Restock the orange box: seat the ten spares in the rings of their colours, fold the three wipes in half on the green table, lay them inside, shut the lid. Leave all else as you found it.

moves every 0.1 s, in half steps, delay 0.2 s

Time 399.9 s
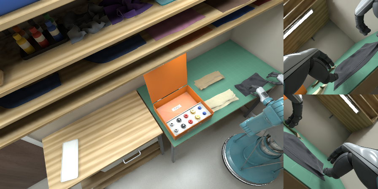C556 R715782445466572561466431563026t515526624i521567625m504568625e773744341 L674782422474572564527569433026t515474624i521432625m504432625e632748338

R498484504487500491500t500490500i500510500m500509500 L499482502486498493500t500509500i500492500m500491500
R497474505479500488500t500488500i500513500m500512500 L498474504476498490500t500513500i500488500m500488500e492498503
R499470506474500485500 L498470504470498488500t500510500
R497470505470500483500 L497470505469498487500
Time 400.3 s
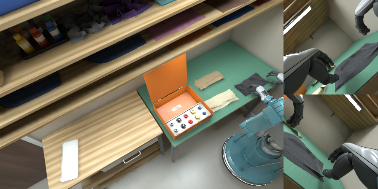C556 R715780445469577556463436568038t515520624i521574625m504574625e775744342 L674780422476577559530563429037t515479624i521427625m504427625e631748338

R497472505469500482500 L497474505469498487500
R496476509469500482500 L496476509469496485500
R494480513469500482500e505502576 L493480514469494485500
R489484519469500482500e493502583 L489482522468492484500
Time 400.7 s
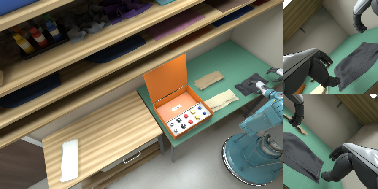C556 R714774446481591536456459580052t515514624i521580625m504580625e782743354 L674774423484592536538540416051t515487624i521420625m504420625e632747340

R487486522469500482500 L488484525469492485500
R486488524471500486500 L486488524473494487500
R489492523475500488500 L487492522476494490500
R491494518482500491500 L489494517482496491500
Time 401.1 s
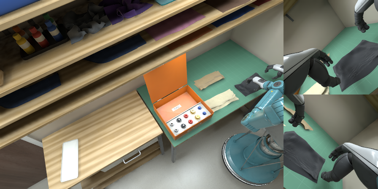C556 R712771449491598517453481586052t515514624i521580625m504580625e780743368 L672771426492598517544519412051t515487624i521420625m504420625e635747344

R493496514487500494500 L493496514487496494500
R495500506493500496500
hold
R500500500
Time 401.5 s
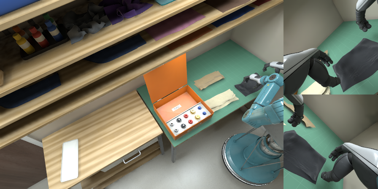C556 R711770452497600505452494588052t515514624i521580625m504580625e774743379 L670770429498600505548505412051t515487624i521420625m504420625e638745350

hold
hold
B498504505
B493514518
B485527536
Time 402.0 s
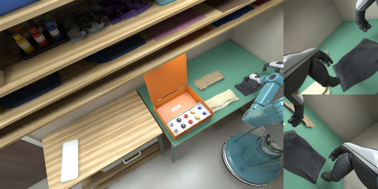C556 R710771452497600505452495587052t515514624i521580625m504580625e773743379 L669771429497600505548505413051t515487624i521420625m504420625e638745350

R495498496501500498500 B478537551
B475542558
B476542556
B480535547
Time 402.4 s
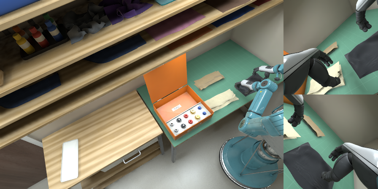C556 R681771440497600504440495580052t515514624i521580625m504580625e754743377 L644770411497600504560505420051t515487624i521420625m504420625e624745329

R501500503 L501500503 B487523532
B495509513
R505502504
hold
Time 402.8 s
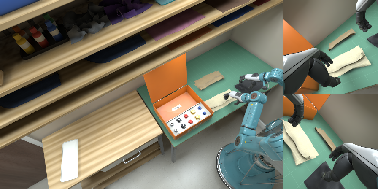C556 R660770428497600505432495573052t515514624i521580625m504580625e739743374 L627770396497600505568506427051t515487624i521420625m504420625e615745312

hold
hold
hold
hold
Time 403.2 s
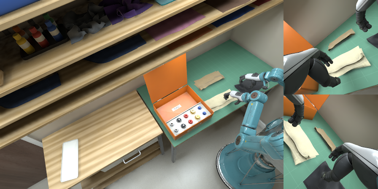C556 R662770429497600504433495574052t515514624i521580625m504580625e740743374 L628770397496600504568506426051t515487624i521420625m504420625e616745313

R493504501500504500500t500502500i500497500m500498500 L489504504500502500500t500498500i500502500m500502500
R484506501498508499500t500504500i500498500m500499500 L474506507498506499500t500495500m500501500
R475510501498512499500t500510500i500494500m500498500 L455510514498510499500t500498500m500502500
R468514502498514499500t500501500i500499500m501500500 L446514518496514498500t500496500i500502500m500501500
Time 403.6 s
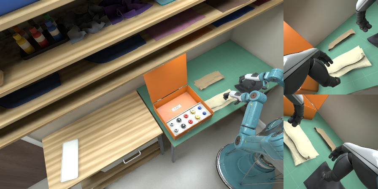C556 R661771429497600504434495575050t515514624i521579625m504580625e740743374 L626771398496600504567505426050t515486624i521421625m504421625e615745313

R463516502496516498500t500506500i500496500m500497500 L441516520496516498500t500501500i500501500e445490502
R463516502496516498500t500496500i500502500m500499500 L441516520499514497500t500501500e430484506
R464516500498516499500e462500506 L439516519499514497500e433482505
R464516500498516499500e470494516 L440516517496514498500
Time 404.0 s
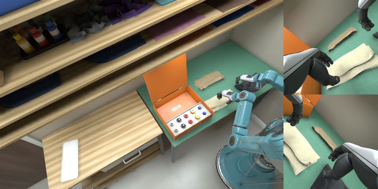C556 R653774430498600502443498582041t515520624i521576625m504577625e729744373 L614774402498600502558503419046t515483624i521423625m504422625e603743314

R465514503498516499500e471490523 L442516518496514498500
R465514503496516498500e471490523 L441514520499514497500e470490501
R470514503496514498500e471492519 L446514518499514497500e478492500
R474512503498512499500e473492514 L455512514498512499500
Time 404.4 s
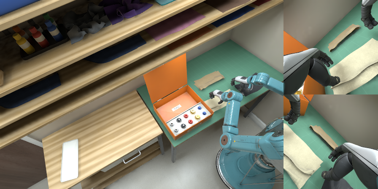C556 R646778430500600500453500588047t515516624i521578625m504578625e722743377 L601778406500600500550500413047t515484624i521423625m504422625e594740314

R481510502498508499500e481494511 L466508510498508499500
R487506500500506500500e488494512 L477506506498504499500
L488502505500502500500
R497500501
